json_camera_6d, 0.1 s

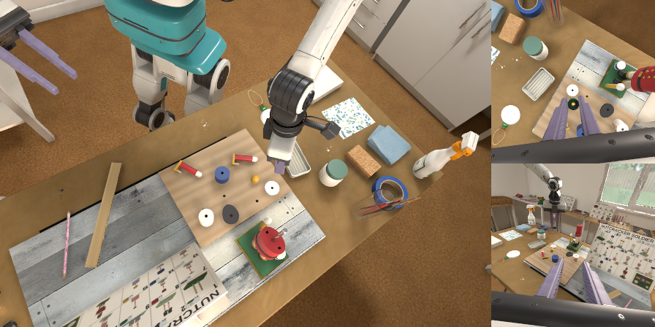R -386 -176 551, 75 61 25, -49 77 -42, 40. L 90 2 670, 5 47 88, -29 85 -44, 23. Base. Camera 801, 11 -42 -90
{"right": {"position": [-0.386, -0.176, 0.551], "rotation": [0.448, -0.189, -0.874, -0.487, 0.768, -0.416], "gripper": 0.040}, "left": {"position": [0.090, 0.002, 0.670], "rotation": [0.955, 0.234, -0.183, -0.292, 0.850, -0.439], "gripper": 0.023}, "base": [0.000, 0.000, 0.000]}

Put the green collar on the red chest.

{"right": {"position": [-0.387, -0.176, 0.551], "rotation": [0.448, -0.189, -0.874, -0.487, 0.768, -0.416], "gripper": 0.040}, "left": {"position": [0.088, 0.018, 0.610], "rotation": [0.891, 0.375, -0.257, -0.453, 0.783, -0.427], "gripper": 0.000}, "base": [0.000, 0.000, 0.000]}
